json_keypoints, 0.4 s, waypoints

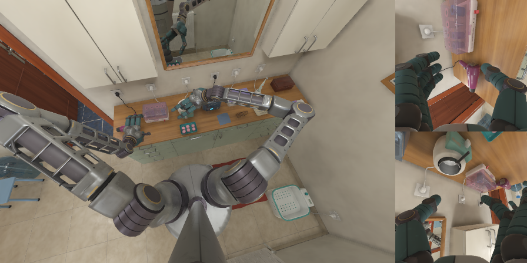R 719 -95 295, 53 47 -71, -66 75 0, 120, tips 0 -75 232, 37 164 207, 0 73 234, -37 161 209. L 629 332 203, 79 -6 -61, -61 5 -79, 119, tips 0 75 232, 37 -72 235, 0 -72 235, -37 -72 235. Camera 36 -14 1165, 41 -10 -91, -23 -97 0
{"right": {"points": [655.2, -151.1, 379.7, 765.3, -147.6, 295.1, 672.6, -42.6, 294.6], "thumb": [0.0, -75.4, 232.1], "index": [36.8, 163.8, 206.9], "middle": [0.0, 72.9, 234.4], "ring": [-36.8, 161.2, 209.3]}, "left": {"points": [533.8, 339.1, 275.8, 586.5, 335.3, 147.5, 671.0, 328.2, 257.9], "thumb": [0.0, 75.2, 232.1], "index": [36.8, -72.4, 234.8], "middle": [0.0, -72.3, 234.7], "ring": [-36.8, -72.3, 234.8]}}

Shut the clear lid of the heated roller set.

{"done": true}
